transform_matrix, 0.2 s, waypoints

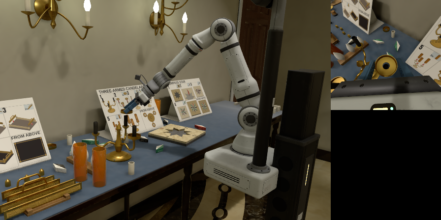R 564 316 991, 47 58 -67, 79 -61 2, 59. Base. Camera -589 1166 1333, 70 -68 -23, -69 -73 4
matrix: 0.399 0.789 0.467 0.564 0.532 -0.614 0.583 0.316 0.746 0.016 -0.665 0.991; gripper: 0.059
base: 0.000 0.000 0.000

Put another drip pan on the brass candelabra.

matrix: 0.397 0.791 0.466 0.564 0.532 -0.612 0.586 0.317 0.748 0.015 -0.663 0.988; gripper: 0.055
